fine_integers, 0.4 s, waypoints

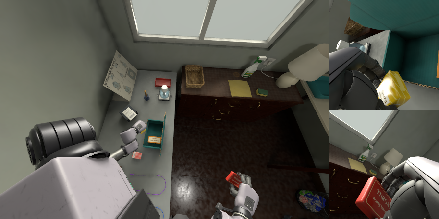R 409 -266 358, 43 9 -90, 88 19 44, 50, tips 15 14 124, 23 78 126, 5 79 125, -12 43 56, -28 40 51. L 190 330 150, -9 31 -95, -100 -5 8, 37, tips 15 -19 124, 23 -72 125, 5 -71 125, -11 -40 65, -27 -38 59. Base. Camera 198 46 1011, 26 31 -91, 77 -64 0
40934,-26557,35827,17738,21862,5018,4955,1483,1393,12419,2332,7839,12561,500,7857,12543,-1176,4273,5590,-2778,4030,5077,18962,33022,15002,-21205,20529,4304,3705,1490,-1942,12446,2271,-7171,12513,500,-7123,12511,-1137,-4044,6451,-2705,-3757,5871,0,0,0

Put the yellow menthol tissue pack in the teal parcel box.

40945,-26544,35845,17736,21864,5023,3457,1673,3695,12010,2284,6746,12391,450,6677,12257,-1165,4277,5583,-2736,3955,5132,22700,31074,15129,-17703,22912,3201,3394,1516,-2194,12411,2313,-7030,12469,500,-7003,12486,-1142,-4041,6391,-2718,-3753,5834,0,-5,0
